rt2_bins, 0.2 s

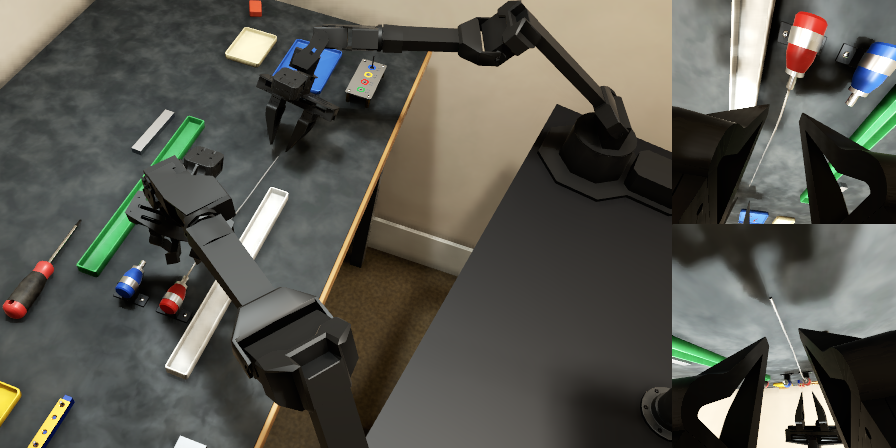R 572 -90 53, 3 57 -82, -99 -9 -10, 30. L 539 217 83, 3 -13 -99, 98 21 1, 30. Camera 109 653 924, 25 -57 -78, -86 -50 9

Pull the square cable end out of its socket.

0 128 129 125 131 127 136 138 128 128 125 128 128 122 138
